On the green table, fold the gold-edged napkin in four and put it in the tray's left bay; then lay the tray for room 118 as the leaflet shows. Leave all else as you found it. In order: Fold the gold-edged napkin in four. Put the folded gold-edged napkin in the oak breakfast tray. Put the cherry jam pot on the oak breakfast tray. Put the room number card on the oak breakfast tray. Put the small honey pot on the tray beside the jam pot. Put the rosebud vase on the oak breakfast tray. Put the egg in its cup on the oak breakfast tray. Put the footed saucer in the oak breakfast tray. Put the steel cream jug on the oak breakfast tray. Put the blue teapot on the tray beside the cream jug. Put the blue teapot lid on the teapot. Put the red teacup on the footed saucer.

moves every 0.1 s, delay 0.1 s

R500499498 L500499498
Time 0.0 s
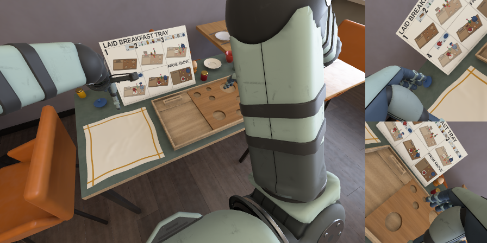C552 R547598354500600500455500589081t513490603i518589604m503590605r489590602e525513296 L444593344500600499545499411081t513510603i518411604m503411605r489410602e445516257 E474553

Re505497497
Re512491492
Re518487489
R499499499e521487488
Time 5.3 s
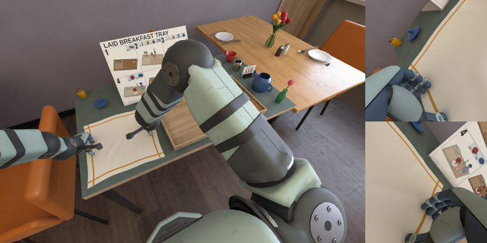C552 R461649349500600500461499592045t512511604i518568606m503568605r490568602e504540309 L406648325500600500540500408046t512490604i518432605m503432605r490431602e412541264 E474553

Ri500495500r500495500
Rt500505500i500495500m500495500r500495500 Li500505500m500504500r500505500
Rt500504500i500494500m500495500r500495500 Li500505500m500504500r500505500
Rt500504500m500495500r500495500 Lt501495500i500505500m500504500r500505500
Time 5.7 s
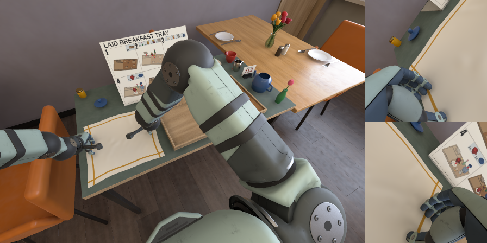C552 R461649349499600501461499592037t512514605i518565606m503563605r490562602e504540310 L406648325500600500540500408040t512488604i518436605m503436605r490437602e412541264 E474553

Rt500504500i500494500m500495500r500495500 Li500506500m500504500r500505500
Rt500505500i500493500m500495500r500495500 Lt501495500i500506499m500504500r500505500
Rt500505500i500493499m500495500r500495500 Lt501495500i500506499m500504500r500505500
Rt500505500i500492499m500495500r500495500 Lt501495500i500506500m500504500r500505500
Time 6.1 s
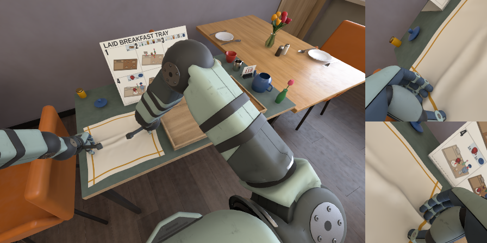C552 R461648349499600501461499592028t512518605i518561606m504556605r490556602e504540309 L406648325500600500540500408033t512487604i518442605m504441605r490443602e412541264 E474553

Rt500505500i500492499m500495500r500495500 Lt501494500m500504500r500505500
Rt500505500m500495500r500495500 Li500504500m500504500r500505500
Rt500506500i500496500m500495500r500494500 Lt500494500i500505500m500504500r500505500
Rt500506500i500496500m500495500r500494500 Lt500493500i500505500m500504501r500505500
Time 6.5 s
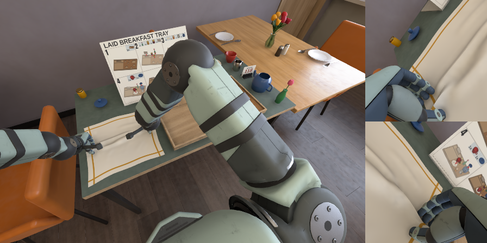C552 R461649349500600500461500592017t512522605i518552605m504550605r490550602e504540310 L406648325500600500540500408026t512485605i518447605m504446605r490450602e412541264 E474553

Rt501507499i500496500m500495500r500494500 Lt500492500i500505500m500504500r500505500
R501503501t501509499i500496500m500495500r500494500 Lt500497500i500506500m500505500r500505500
Rt501509499i500496500m500495500r500494500 Li500506500m500505500r500506500
Rt500503499i500495500m500495500r500495499 Li500506499m500505500r500506500
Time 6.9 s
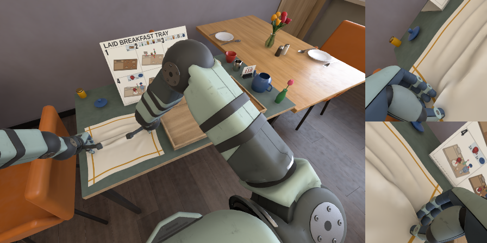C552 R461649349500600500461500592010t512524605i518548605m504545605r490543603e504540310 L406648325500600500540500408019t512483605i518453606m504451605r490455602e411541264 E474553

Ri500495500m500494499 Li500507499m500505500r500505500
Ri500495499 Lm500505500
Ri500494499m500499500r500499500 L500503499i500503499m500505500
Lm500505499
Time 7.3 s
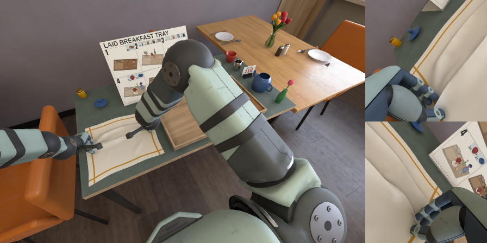C552 R461648349500600500461500592005t512524605i518543605m503540605r490539602e505540310 L406648325500600500540500408013t512484605i518460604m504457606r490461603e412541264 E474553

Lt501485498i500501500m500502499
Rt501511498m500497499 Lt502477495i499505498m500503498
Rt502519494i499492496m500494497 Lt503470491i499510495m500504497
Rt503525491i498488495m501492496 Lm500505497
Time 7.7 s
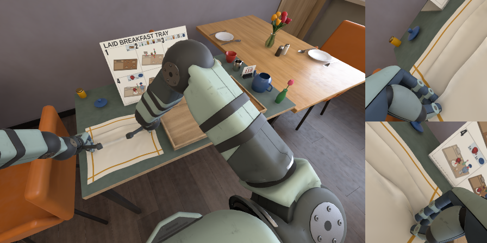C552 R461648349500600500461499592004t512525605i518541605m503540606r489538602e504541310 L406648325500600500540500408001t512475604i517462604m503461604r490462603e412541264 E474553

Li500510495m501504498
Li501511495
Rt503522491i497490495m499492496 Lt503481493
Lm500504498
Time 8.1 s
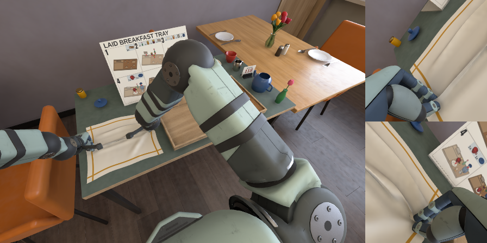C552 R461648349500600500461500592000t512529604i519539604m506539605r490538602e504540310 L406648325500600500540500408000t513472603i517462604m504462604r490462603e412541264 E474553

R501502499i497490495 L500501499t502480493m500505498
R501499499i497489495 L500498499
R502495498 L500494499i498512494m500505498
R502489498 L500487499t502480492
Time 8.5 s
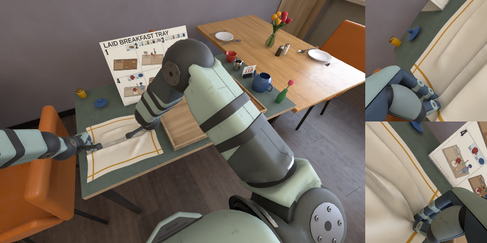C552 R461648349500600500461500592000t512531604i519539605m505540606r490538602e505540309 L407648325500600500540500408000t513471604i518461604m504462604r490462603e412541263 E474553

R502484498 L501482499t502479492m501506497
R501482499 L502483498
R501485499 L501486499
R501492500 L500492500
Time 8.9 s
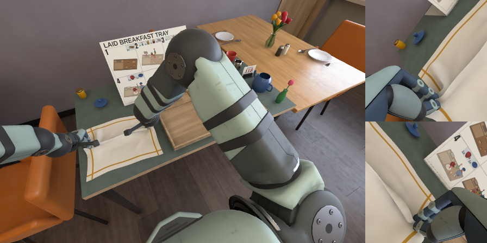C552 R461642349500600500461500592000t512531604i519538604m505540606r490538602e507535307 L407641325500600500540500408000t513471604i518461604m504462605r490462603e412536261 E474553

R501497500
L501499499
L501499499
hold
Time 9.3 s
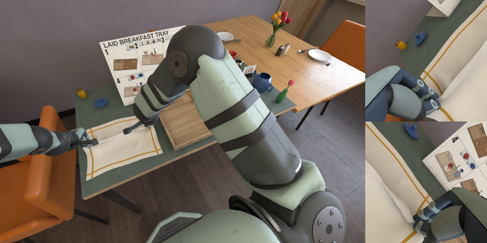C553 R461640348500600500461500592000t512531604i519538604m505540606r490538602e507534307 L407640325500600500540500408000t513471604i518461604m505462605r490462603e413535260 E474553

hold
R499490504 L499489504
R497479509 L496478509
R496470514 L494470514
R494466518 L493467517
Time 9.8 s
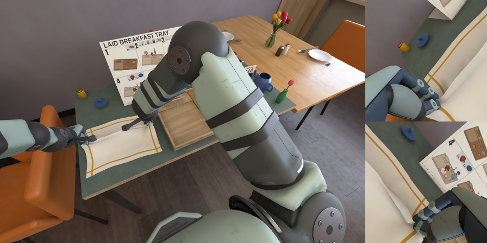C553 R461636350500600500461500592000t512531604i519538604m505540606r490538602e509532306 L406636327500600500540500408000t513471604i519461604m505462605r490462603e414533259 E474553

R492467522 L492467521
R492471524 L490470524
R491473526 L489474526
R490475527 L489475527
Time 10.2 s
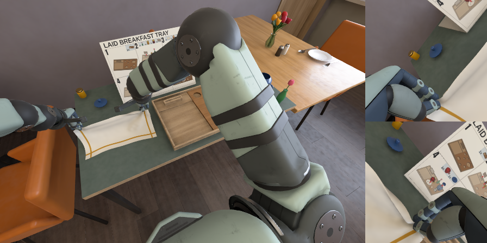C552 R457622360500600500461500592000t512531604i519538604m505540606r490538602e511528305 L401622336500600500540500408000t513471604i518461604m505462605r490462603e416529258 E474553

R490476526 L489476526
R492478523 L491478522
R499492505500499500500 L498491505500501500500
R507507485500498501500t503520492 L506507485500502500500
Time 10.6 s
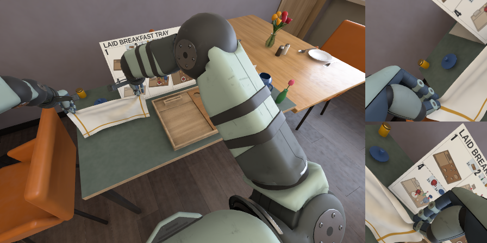C553 R452612372500600500461500592000t512531604i519538604m505540606r490538602e511530306 L396612348500600500540500408000t513471604i519461604m505462605r490462603e419531261 E474553

R512515474500498501500 L510515473501502500500
R514518470501498500500 L512518469501502500500
R513520471500498500500t503520492 L512520470500502500500
R513522472500497500500 L512521471500503500500e490500491
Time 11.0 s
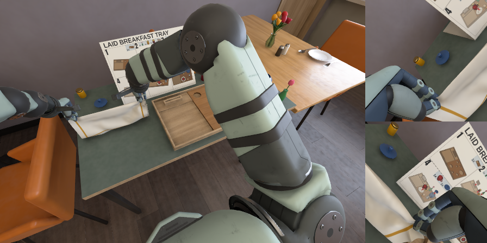C552 R456618363500600500458500591000t512531604i520538604m505540606r490538602e513527305 L400618339500600500537500407000t513471604i519461604m505462605r490462603e416528257 E474553

R512523473500497500500 L511523472500504500500e489503492
R512524473500496500500 L511523473500504500500e490505495
R512524474500495500500 L511524474500505500500
R511525476500494500500 L510525475499506501500
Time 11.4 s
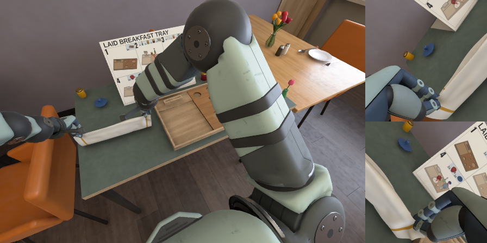C552 R461627351500600500453499588000t512532604i520539604m505540606r490538602e514526304 L405627327501600501532500405000t513471604i519461604m505462605r490462603e413528253 E474553

R510526477500493499500 L510525477499506501500
R511525478500494499500 L510525477500506500500
R510522479500495500500 L509522478500505500500
R509517481500497500500 L508518480500503500500
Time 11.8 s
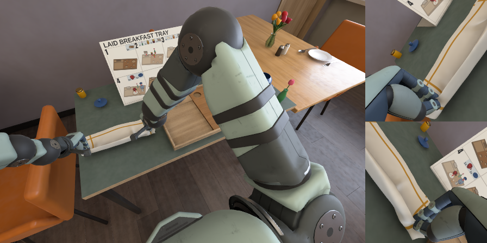C552 R465637342500600500446500584000t512532604i520539604m505540606r490538602e512529306 L409637318500600500525500403000t513471604i519461604m505462605r490462603e408531253 E474553

R509513484 L506513483
R507510487 L505510486i497512494
R505505493t502513495i497495497m499497497r499505501 L503505492t501486495i498506497m499500498r499496500
Rt501500499i499507500m499510500r500509501 Lt500498499i499492501m499489501r499489500
